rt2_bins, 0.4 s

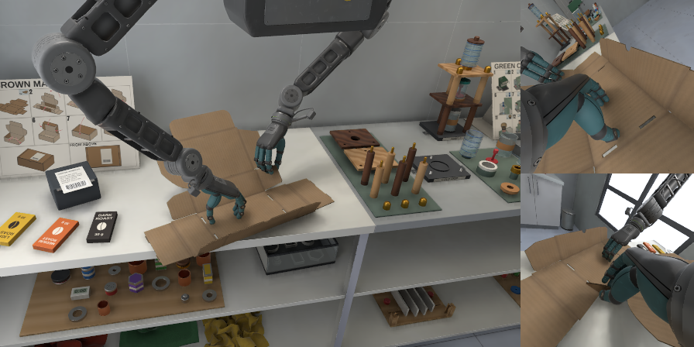R 100 -8 76, -21 2 -98, -45 89 12, 14, tips 15 32 124, 21 62 125, 4 59 126, -13 60 122. L -6 178 16, -1 -1 -100, -3 100 -1, 60, tips 15 -8 123, 20 -85 125, 4 -82 124, -12 -85 122. Base. Camera -872 456 762, 77 -33 -55, -37 -93 5

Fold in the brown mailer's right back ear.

0 126 128 121 128 128 128 252 128 132 128 128 123 128 128 123 127 128 124 128 128 128 128 128 128 128 99 128 128 128 128 128 128 128 128 128 128 128 128 128 128 128
